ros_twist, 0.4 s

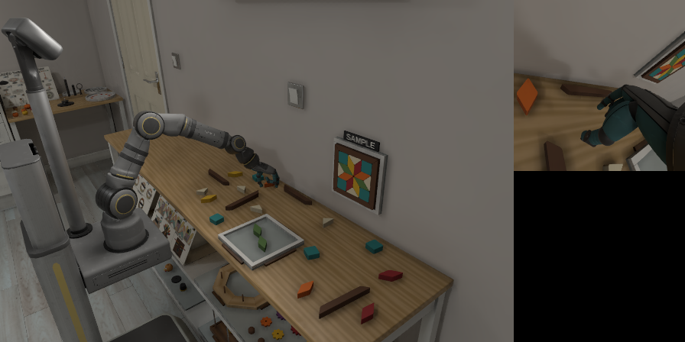R 599 -93 64, 12 8 -99, 70 -72 3, 30, tips 13 10 104, 13 69 105, 6 36 62. Base. Camera -150 -1150 764, 49 75 -44, 82 -57 -5

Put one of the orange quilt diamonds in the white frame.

twist: {linear: {x: 0.129, y: 0.152, z: -0.003}, angular: {x: 0.06, y: -0.08, z: -0.51}}
gripper: {position: 0.031}
thumb: {thumb_x: 0.000, thumb_y: 0.000, thumb_z: 0.000}
index: {index_x: 0.000, index_y: 0.000, index_z: 0.000}
middle: {middle_x: 0.000, middle_y: 0.000, middle_z: 0.000}
cmd_vel: {linear: {x: 0.000, y: 0.000}, angular: {z: 0.000}}
